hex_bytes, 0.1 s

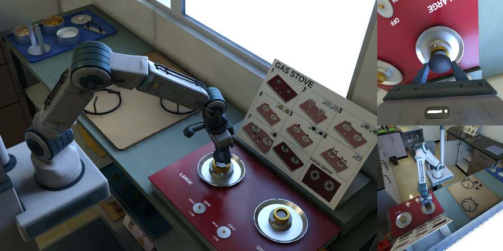R 107 965 964, 19 98 8, -36 0 93, 58. Base. Camera 1114, 0 66 75, 100 0 0

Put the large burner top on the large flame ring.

802805818800800800903800800800
